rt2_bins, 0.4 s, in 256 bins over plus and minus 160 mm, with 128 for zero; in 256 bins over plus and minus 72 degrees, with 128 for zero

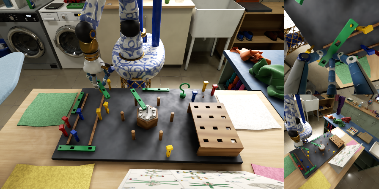R 386 -133 125, -1 -1 -100, 57 -82 0, 15, tips 0 -23 147, 6 8 146, -10 8 144. Base. Camera 966 90 614, -73 -2 -69, -2 100 -1

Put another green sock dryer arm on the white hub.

0 183 174 128 128 128 178 254 128 128 128 129 127 128 128 128 128 128 128 128
